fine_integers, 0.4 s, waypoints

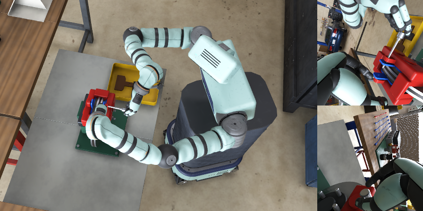R 511 31 301, 46 -20 -86, 40 92 1, 14, tips 13 21 105, 13 58 105, 5 36 62. L 636 71 375, 31 -19 -93, 44 90 -4, 25, tips 13 -13 105, 13 -65 105, 5 -36 62. Base. Camera 622 639 1628, -17 -41 -90, -97 24 7
51053,3086,30071,5409,25644,-1356,1350,1260,2105,10461,1277,5794,10538,538,3637,6166,63606,7113,37524,6152,27101,-1707,2536,1261,-1281,10459,1270,-6520,10548,542,-3633,6200,0,0,0

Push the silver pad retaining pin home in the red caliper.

50333,3437,30007,5410,25648,-1349,377,1264,2839,10465,1278,5046,10548,535,3643,6223,63615,7113,37516,6150,27099,-1703,2538,1280,-1207,10460,1264,-6540,10549,544,-3669,6169,10,-16,1
